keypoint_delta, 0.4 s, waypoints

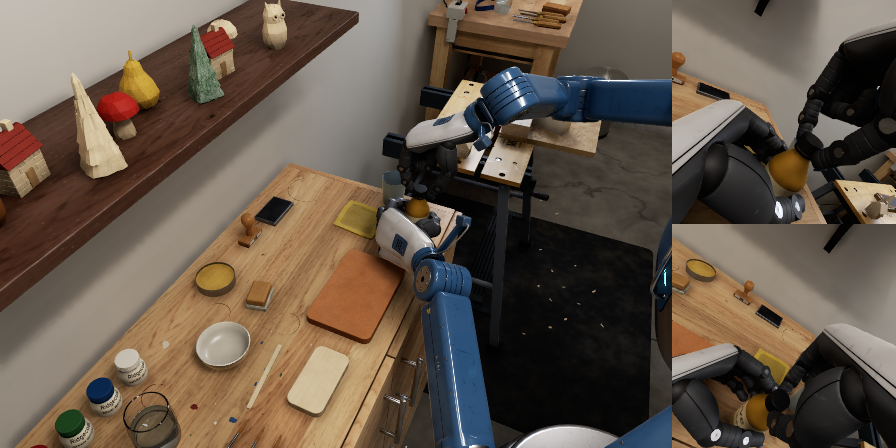R 191 687 906, -3 100 -1, -87 -2 49, 10, tips 21 47 174, 21 92 177, 9 63 89, -14 60 80, -31 59 72. L 190 757 909, 41 35 84, 88 8 -46, 41, tips 22 -36 176, 30 -98 178, 6 -100 177, -18 -99 172, -39 -99 155. Camera 835, 0 66 75, 100 0 0

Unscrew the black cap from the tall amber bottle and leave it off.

R500500498505500499497500503t500496501i500503500m500500501r500500500l500499501 L500500499484498509515501492t503453482i499526492m501514495r500507499l500500500
